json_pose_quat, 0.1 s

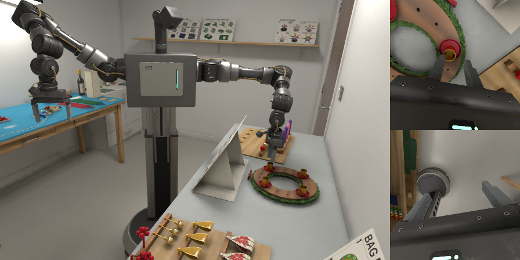R 346 -452 314, 0 0 -100, 0 -100 0, 110. L 350 537 89, 0 0 -100, -99 15 0, 41. Base. Camera 1397 -43 645, -92 16 -35, 16 99 3
{"right": {"position": [0.346, -0.452, 0.314], "rotation": [0.001, -1.000, 0.000, 0.001], "gripper": 0.110}, "left": {"position": [0.350, 0.537, 0.089], "rotation": [0.000, -0.651, 0.759, -0.001], "gripper": 0.041}, "base": [0.000, 0.000, 0.000]}

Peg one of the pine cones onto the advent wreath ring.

{"right": {"position": [0.344, -0.452, 0.314], "rotation": [0.000, -1.000, 0.000, 0.000]}, "left": {"position": [0.303, 0.561, 0.101], "rotation": [0.000, -0.711, 0.703, -0.001]}}
